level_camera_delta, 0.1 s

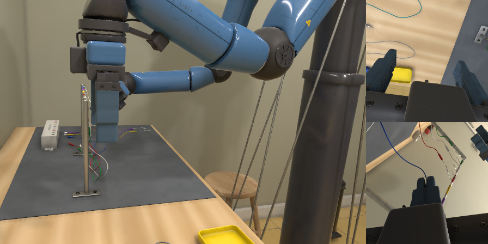R -223 172 830, -18 21 -96, 77 -58 -27, 3. L -115 120 459, 0 100 0, -33 0 94, 94. Base. Camera 319, 1 23 97, 100 -6 0

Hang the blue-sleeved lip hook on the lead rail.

R498501501502501503497 B500500500
